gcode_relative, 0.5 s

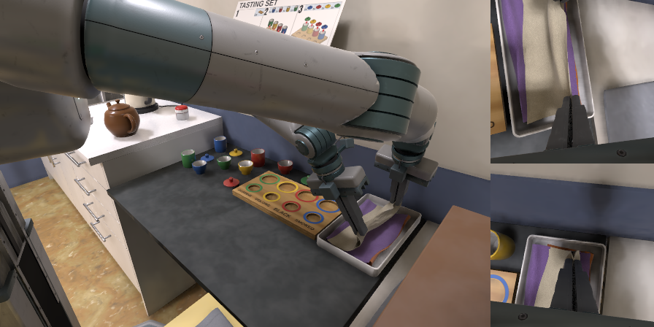R 838 -161 859, 29 19 -94, 32 -94 -10, 2. L 653 -210 863, 36 -31 -88, 28 -86 42, 3. Base. Camera 187 -599 1331, 36 82 -45, 91 -42 -4

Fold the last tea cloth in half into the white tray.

T1 G91 G1 X4.7 Y-14.2 Z-20.0 A-0.7 B-1.0 C0.1 S4.1
T2 G91 G1 X5.8 Y-15.9 Z-22.1 A-0.9 B-0.2 C-0.2 S5.1
